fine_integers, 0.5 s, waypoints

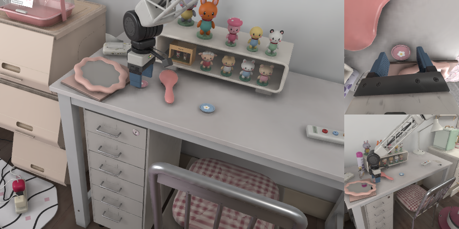R 982 214 32, -1 0 -100, -64 77 0, 66. Camera 74 593 618, 70 -39 -60, -43 -90 8
98178,21395,3173,10656,-29503,-27,6600

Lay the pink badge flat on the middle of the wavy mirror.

98451,21469,1373,10648,-29505,-28,6600
